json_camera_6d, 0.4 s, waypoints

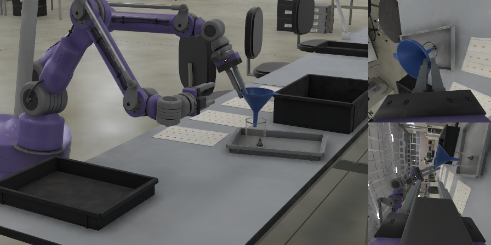R 83 -91 1908, 53 -24 81, 0 96 28, 44. L 199 -98 2080, 43 90 9, -84 36 40, 7. Camera 692, 0 -96 -29
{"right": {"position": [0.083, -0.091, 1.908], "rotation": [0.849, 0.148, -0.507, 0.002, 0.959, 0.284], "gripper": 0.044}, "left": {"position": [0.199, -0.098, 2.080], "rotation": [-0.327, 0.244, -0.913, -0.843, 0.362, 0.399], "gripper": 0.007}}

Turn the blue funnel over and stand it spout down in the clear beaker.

{"right": {"position": [0.083, -0.091, 1.908], "rotation": [0.849, 0.148, -0.507, 0.002, 0.959, 0.284], "gripper": 0.044}, "left": {"position": [0.200, -0.058, 2.092], "rotation": [-0.327, 0.244, -0.913, -0.843, 0.360, 0.398], "gripper": 0.005}}
